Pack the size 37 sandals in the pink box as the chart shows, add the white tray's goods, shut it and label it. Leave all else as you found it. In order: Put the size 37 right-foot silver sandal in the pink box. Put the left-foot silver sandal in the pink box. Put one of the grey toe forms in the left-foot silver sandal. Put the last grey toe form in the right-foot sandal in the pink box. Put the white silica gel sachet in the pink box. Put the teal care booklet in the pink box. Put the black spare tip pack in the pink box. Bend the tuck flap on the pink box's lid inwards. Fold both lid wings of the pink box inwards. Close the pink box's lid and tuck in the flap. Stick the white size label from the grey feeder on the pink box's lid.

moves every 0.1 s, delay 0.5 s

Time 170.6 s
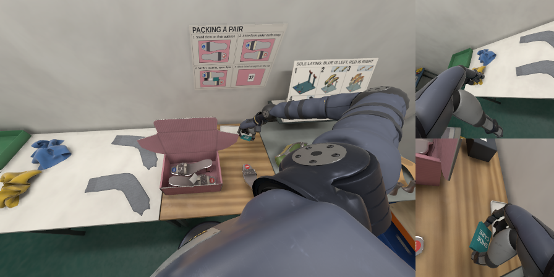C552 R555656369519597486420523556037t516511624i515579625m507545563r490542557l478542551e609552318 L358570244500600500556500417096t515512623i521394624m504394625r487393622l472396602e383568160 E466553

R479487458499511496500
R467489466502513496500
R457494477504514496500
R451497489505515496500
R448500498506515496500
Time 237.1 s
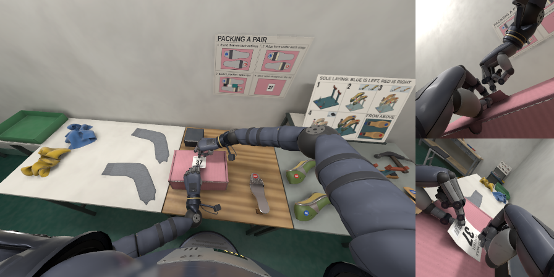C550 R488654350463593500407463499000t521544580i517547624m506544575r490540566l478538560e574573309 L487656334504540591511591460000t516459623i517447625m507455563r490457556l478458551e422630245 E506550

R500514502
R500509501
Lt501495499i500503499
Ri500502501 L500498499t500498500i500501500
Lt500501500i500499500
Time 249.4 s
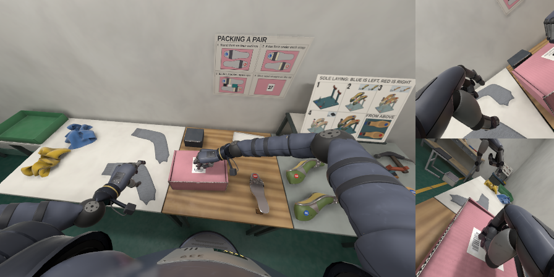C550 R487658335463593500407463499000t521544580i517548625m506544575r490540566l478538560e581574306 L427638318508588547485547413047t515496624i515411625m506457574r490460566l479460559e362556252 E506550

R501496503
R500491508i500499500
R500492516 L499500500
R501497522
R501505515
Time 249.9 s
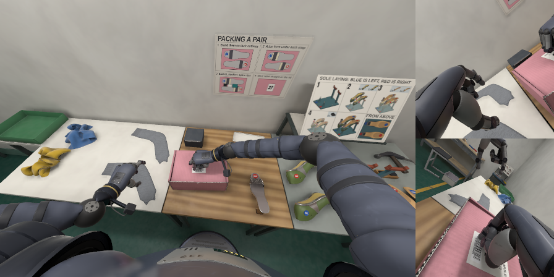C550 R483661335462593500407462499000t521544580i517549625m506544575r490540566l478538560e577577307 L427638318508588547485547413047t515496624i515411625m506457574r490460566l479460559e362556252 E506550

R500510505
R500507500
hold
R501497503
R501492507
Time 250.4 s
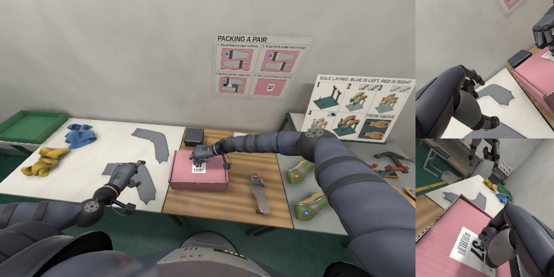C550 R483660342463593500407463499000t521544580i517548625m506544575r490540566l478538560e574576308 L427638318508588547485547413047t515496624i515411625m506457574r490460566l479460559e362555252 E506550

R501492516
R501497521
R500504514
R500510505
hold
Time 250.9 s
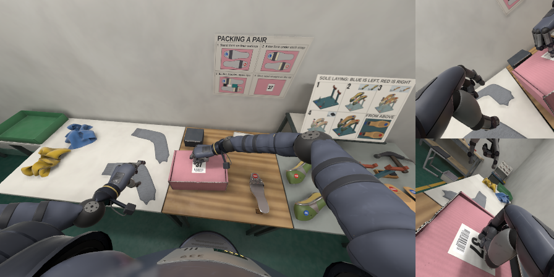C550 R483658345463593500407463499000t521544580i517548625m506544575r490540566l478538560e573576308 L427638318508588547485547413047t515496624i515411625m506457574r490460566l479460559e362555252 E506550

hold
R505497500
R511492500
R524493499
R534498498
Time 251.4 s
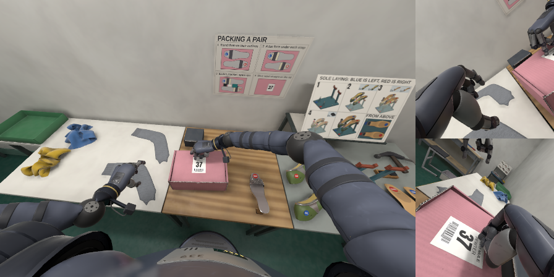C550 R483660350462593500407462499000t521544580i517548625m506544575r490540566l478538560e568578308 L427638318508588547485547413047t515496624i515411625m506457574r490460566l479460559e362555252 E506550

R525505499
R509510500
R500508500
R498502500
R499497497
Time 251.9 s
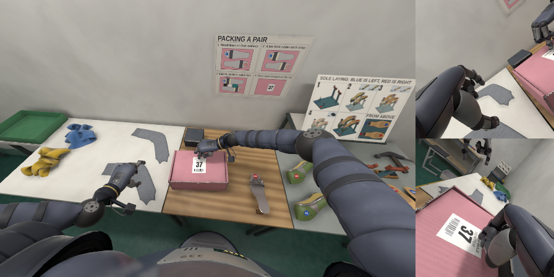C550 R493658349463593500407463499000t521544580i517548625m506544575r490540566l478538560e577575307 L427638318508588547485547413047t515496624i515411625m506457574r490460566l479460559e362555252 E506550

R500493493i500501500
R500493485
R500499479
R499506484
R500510494
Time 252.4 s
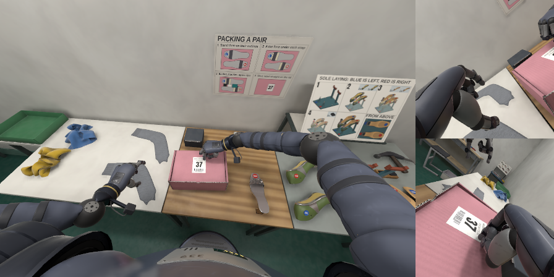C550 R495659349463593500407463499000t521544580i517547624m506544575r490540566l478538560e578577307 L427638318508588547485547413047t515496624i515411625m506457574r490460566l479460559e362556252 E506550

R500508499
R500502500i499504501
R500497498i499504502
R500492493
R499493485i500498500
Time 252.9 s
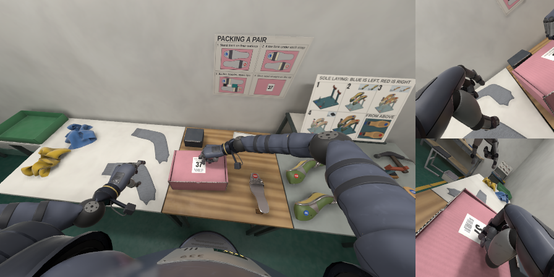C550 R495660342463593500407463499000t521544580i517548624m506544575r490540566l478538560e582576306 L427638318508588547485547413047t515496624i515411625m506457574r490460566l479460559e362555253 E506550

R500500478
R500506484
R500510494
R500508499
R500502501
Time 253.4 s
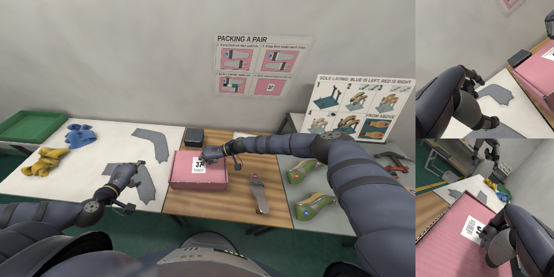C550 R494658337463593500407463499000t521544580i517550625m506544575r490540566l478538560e585574305 L427638318508588547485547413047t515496624i515411625m506457574r490460566l479460559e362555252 E506550

R500494501
R500488500
R500489500
hold
hold
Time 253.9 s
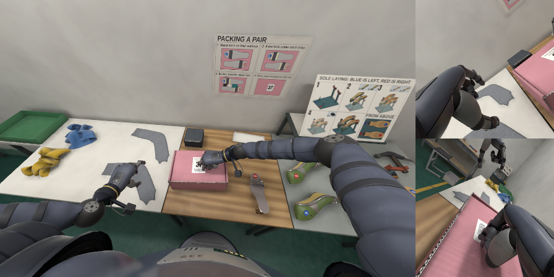C550 R494661334462593500407462499000t521544580i517547624m506544575r490540566l478538560e586576304 L427638318508588547485547413047t515496624i515411625m506457574r490460566l479460559e362556252 E506550

hold
R513484496500501500500
R527470491500503500500
R537469487500507500500
R540476484499512500500
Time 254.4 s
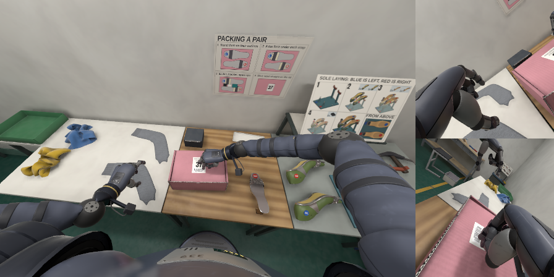C550 R494657334463593500407463499000t521544580i517547624m506544575r490540566l478538560e587573304 L427638318508588547485547413047t515496624i515411625m506457574r490460566l479460559e362555252 E506550

R540482485499515501500
R539485486500516501500
R539487486500517500500
R539487485500517500500
R539487485500517500500
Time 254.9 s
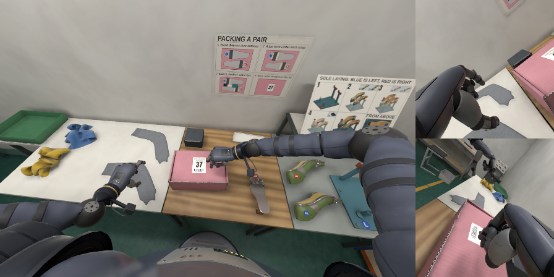C550 R508645330463593504408463509000t521544580i517547624m506544575r490540566l478538560e604563297 L427638318508588547485547413047t515496624i515411625m506457574r490460566l479460559e362555252 E506550

R539487485500517500500
R539487486499517500500
R536488487499515500500
R522492492500509500500
R507498498
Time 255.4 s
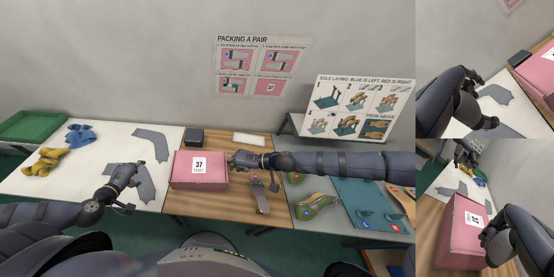C550 R530638322466593516416462538000t521544580i517547624m506544575r490540566l478538560e626560274 L427638318508588547485547413047t515496624i515411625m506457574r490460566l479460559e362555252 E506550

hold
hold
hold
hold
hold
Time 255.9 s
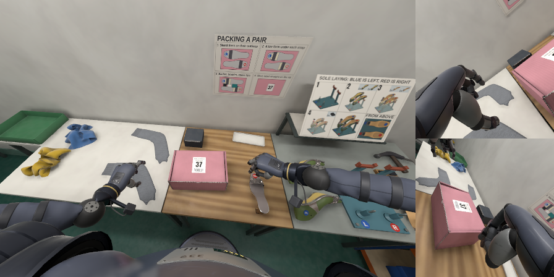C550 R545633317470593523426462555000t521544580i517547624m506544575r490540566l478538560e634558255 L427638318508588547485547413047t515496624i515411625m506457574r490460566l479460559e362555253 E506550

R500500499
hold
hold
hold
hold
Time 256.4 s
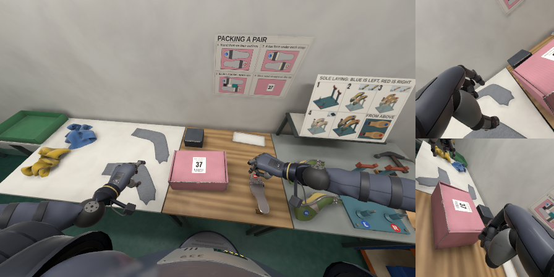C550 R545633317470593522425462555000t521544580i517547624m506544575r490540566l478538560e634557255 L427638318508588547485547413047t515496624i515411625m506457574r490460566l479460559e362555252 E506550

Rt500500502i500504501
Rt499498517i498518504m500501511r500499505l500500501
Rt497482538i499532505m499509532r499502526l501497514
Rt495453540i502548500m498538546r497529551l499511539
Rt495450525i501541496m498559537r497557548l495544546
Rt497462506i502526496m499551517r499558527l494566526
Rt499483498i503515496r500540504l496550505
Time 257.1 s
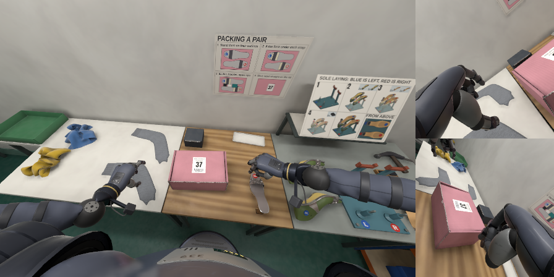C550 R545633317470593522425462555000t521544590i516557627m506544581r490539570l478538560e634557255 L427638318508588547485547413047t515496624i515411625m506457574r490460566l479460559e362555252 E506550

Rt500493498m500509499r500517498l499526493
Rt500497499r500508499l500508496
Ri501501500l500505498
hold
hold
